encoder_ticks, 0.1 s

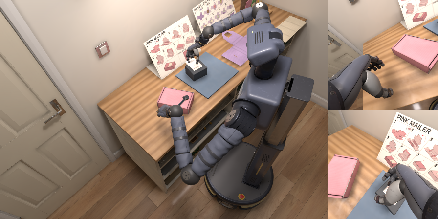R joints 106 72 -120 111 83 -43 58, 507 -281 1015, -16 41 -90, 97 -10 -22, 31, tips 15 13 125, 15 75 126, 6 43 74, -10 40 66, -21 39 60. L joints 31 47 -38 127 42 -77 43, 470 152 987, -4 -16 -99, -97 26 0, 72, tips 15 -4 124, 21 -90 125, 4 -90 126, -13 -91 121, -27 -92 108. Torso joints 769. Base. Camera 29 816 2184, 33 -47 -82, -89 -45 -11
3253,2864,679,3313,2994,1562,2706,31,15,13,125,15,75,126,6,43,74,-10,40,66,-21,39,60,2395,2583,1612,3487,2530,1174,2538,72,15,-4,124,21,-90,125,4,-90,126,-13,-91,121,-27,-92,108,769,0,0,2048

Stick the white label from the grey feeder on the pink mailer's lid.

3239,2863,693,3244,3101,1547,2669,21,15,21,125,15,69,126,6,43,74,-10,40,67,-21,39,60,2413,2573,1598,3468,2551,1181,2493,72,15,-4,124,21,-90,125,4,-90,126,-13,-91,121,-27,-92,108,769,0,0,2048
